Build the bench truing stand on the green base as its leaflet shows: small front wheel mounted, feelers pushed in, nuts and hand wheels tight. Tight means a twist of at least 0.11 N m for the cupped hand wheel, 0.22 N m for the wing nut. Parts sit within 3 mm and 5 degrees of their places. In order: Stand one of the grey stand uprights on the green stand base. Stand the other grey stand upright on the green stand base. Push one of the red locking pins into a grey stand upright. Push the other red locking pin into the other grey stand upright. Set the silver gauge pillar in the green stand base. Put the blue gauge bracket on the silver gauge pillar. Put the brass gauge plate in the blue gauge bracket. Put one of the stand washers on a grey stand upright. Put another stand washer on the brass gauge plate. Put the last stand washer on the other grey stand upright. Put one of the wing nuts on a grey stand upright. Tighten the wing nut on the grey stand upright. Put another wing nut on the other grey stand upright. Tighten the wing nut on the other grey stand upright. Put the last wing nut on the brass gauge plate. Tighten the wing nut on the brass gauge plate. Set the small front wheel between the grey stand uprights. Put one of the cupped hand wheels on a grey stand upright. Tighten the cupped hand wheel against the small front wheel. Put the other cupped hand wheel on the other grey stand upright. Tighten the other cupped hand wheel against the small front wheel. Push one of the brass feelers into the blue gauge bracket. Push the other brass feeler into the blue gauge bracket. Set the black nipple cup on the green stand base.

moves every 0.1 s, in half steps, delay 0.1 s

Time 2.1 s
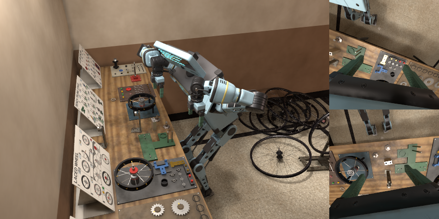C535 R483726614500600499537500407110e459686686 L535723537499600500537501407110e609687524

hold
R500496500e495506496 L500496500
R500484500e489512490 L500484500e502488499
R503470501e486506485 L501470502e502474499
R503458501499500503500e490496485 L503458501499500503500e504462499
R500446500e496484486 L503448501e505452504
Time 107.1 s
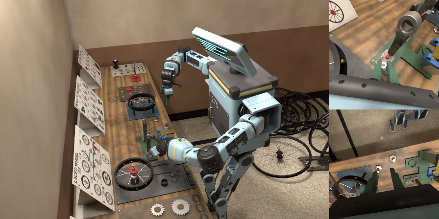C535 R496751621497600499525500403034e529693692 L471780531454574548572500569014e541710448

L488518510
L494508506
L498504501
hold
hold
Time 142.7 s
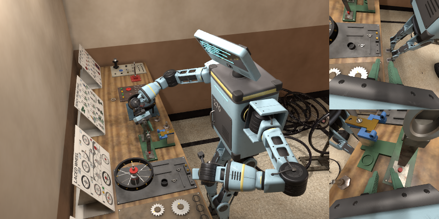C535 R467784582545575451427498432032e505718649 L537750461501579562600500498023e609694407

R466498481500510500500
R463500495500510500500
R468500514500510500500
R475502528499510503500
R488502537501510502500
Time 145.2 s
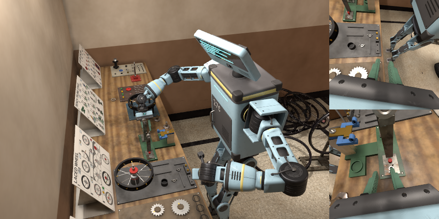C535 R463784586517574435404498472033e513717662 L537750461501579562600501498023e609694407

R521502489
R508502487
hold
hold
hold
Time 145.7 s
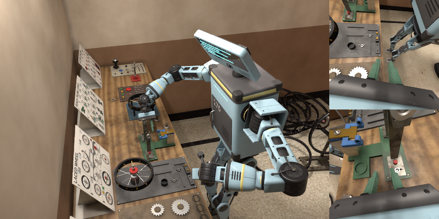C535 R466784585518574435404498472033e515717664 L537750461501579562600501498023e609694407

hold
R507502474
R506500455
R492502455
R475502469e475502466
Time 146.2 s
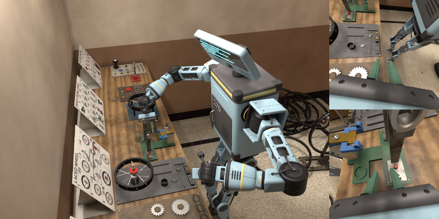C535 R467784580518574435404498472032e514717663 L537750461501579562600501498023e609694407

R462498489500500500500
R462498501
R473500518
R482502531
R492502539
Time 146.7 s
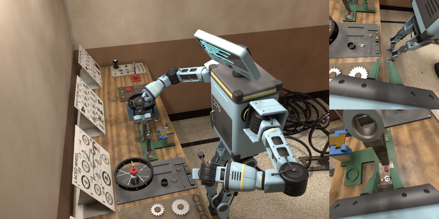C535 R460784578518574435404499471032e509718656 L537750461501579562600501498023e609694407

R504504538
R519504528
R533500514
R538500504
R536502493
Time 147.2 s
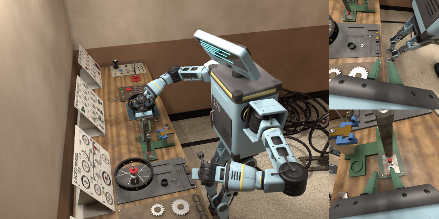C535 R463784586517574435404498472033e513717662 L537750461501579562600501498023e609694407

R527502480
R516502466
R505500461
R495500460
R480500473
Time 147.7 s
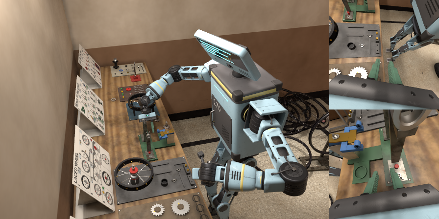C535 R467784580518574435404498472032e514717663 L537750461501579562600500498023e609694407

R466498484
R460498497
R464498507
R477502523
R489504534
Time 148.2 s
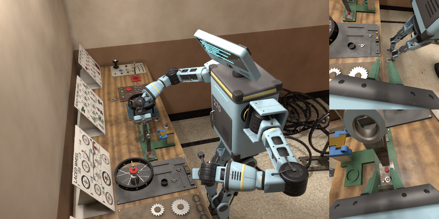C535 R459784578518574435404499471032e509718656 L537750461501579562600501498023e609694407

R496504531
R501506521502500499493
R499506503
R496504486
R498508482
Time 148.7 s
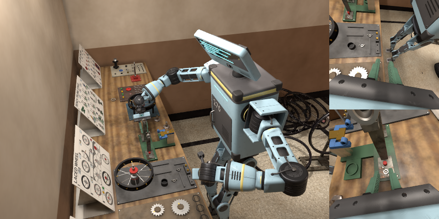C535 R458785582519574435404499471026e510718658 L537750461501579562600500498023e609694407

R497510488
R498508494
R499504498
hold
R500500500500500500474
hold
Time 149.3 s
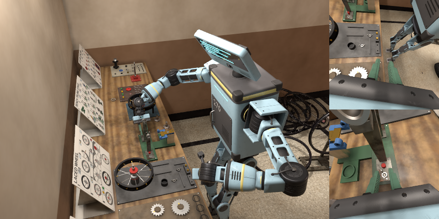C535 R458787580519574435404499471026e509720655 L537750461501579562600501498023e609694407

hold
hold
R499500498500506500500
R497500499500516500500e507490517
R497500499498526501500
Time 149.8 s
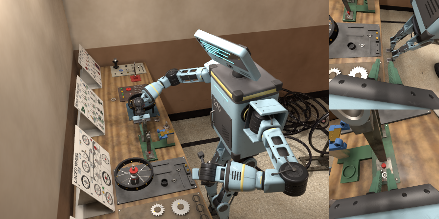C535 R458787580518574435404499473015e509720655 L537750461501579562600501498023e609694407

R497500499498532501500
R497500499500534500500
R497500499500534500500
R497502499500536500500
R497502499500536500500
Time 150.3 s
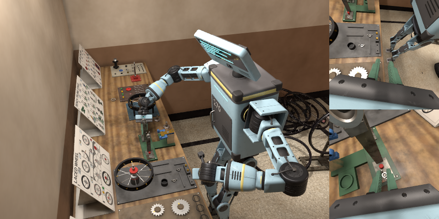C535 R457787580499574432400499500015e513717663 L537750461501579562600501498023e609694407

R497502499500532500500
R497500499500526500500
R497500499499518498500
hold
hold
